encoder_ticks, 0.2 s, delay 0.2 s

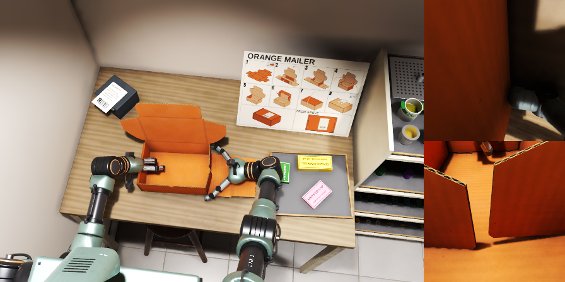R joints 38 8 23 73 -85 -31, 555 -113 24, 2 91 -40, 100 -1 3, 126, tips 0 -97 130, 12 96 133, -12 96 133. L joints 8 -7 85 17 -66 -97, 569 104 15, 45 -38 -81, 14 92 -35, 36, tips 0 19 131, 12 -61 137, -12 -7 127. Torso joints 780. Base. Camera 41 -193 1398, 42 5 -91, 12 -99 0
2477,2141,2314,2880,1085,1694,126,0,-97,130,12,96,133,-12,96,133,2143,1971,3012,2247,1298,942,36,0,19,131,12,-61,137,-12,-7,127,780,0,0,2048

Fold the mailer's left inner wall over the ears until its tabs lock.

2485,2141,2299,2879,1087,1686,126,0,-97,130,12,96,133,-12,97,132,2113,1968,3013,2257,1378,902,22,0,15,129,12,-63,139,-12,-5,125,780,0,0,2048
